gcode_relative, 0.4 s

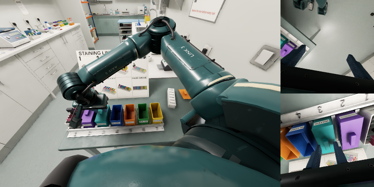R 418 -39 102, 26 -16 -95, 51 86 0, 32. L 300 250 277, 0 0 -100, 0 100 0, 110. Base. Head -34 45. Camera 97 -46 468, 59 -40 -70, -57 -82 0

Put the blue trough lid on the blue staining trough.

T1 G91 G1 X-16.5 Y-58.7 Z35.5 A1.4 B1.9 C-1.2 S32.1
